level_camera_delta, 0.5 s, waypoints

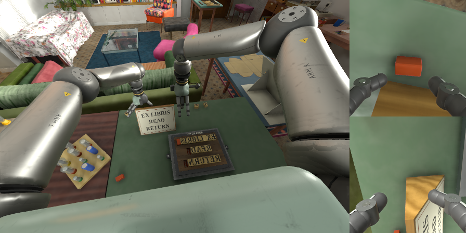R 35 515 470, 0 100 0, 15 0 -99, 47, tips 0 -33 145, 23 103 129, 0 32 147, -23 103 129. L -208 627 487, 2 99 -14, 95 3 31, 47, tips 0 33 145, 23 -103 129, 0 -31 146, -23 -102 129. Base. Head -9 54. Camera 682, 0 82 58, 100 0 0

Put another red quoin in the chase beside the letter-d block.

R501500500500500500501t500501500i500500500m500500500r500500500 L500504498500500500501t500500500i500500500m500500500r500500501 B500500500 E501500
